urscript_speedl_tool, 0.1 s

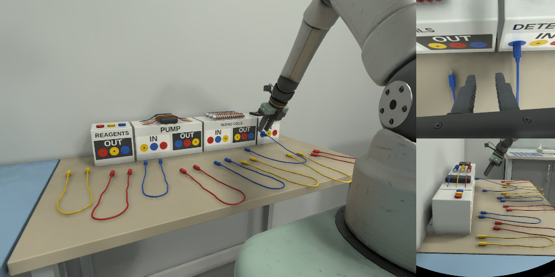R 237 196 924, -24 87 44, 88 0 47, 26. Camera 1072, 0 25 97, 100 -1 0

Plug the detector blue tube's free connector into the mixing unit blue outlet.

speedl(in_tool([-0.097, -0.198, -0.014, 0.08, 0.02, -0.21]), a=5)
rq_move(195)
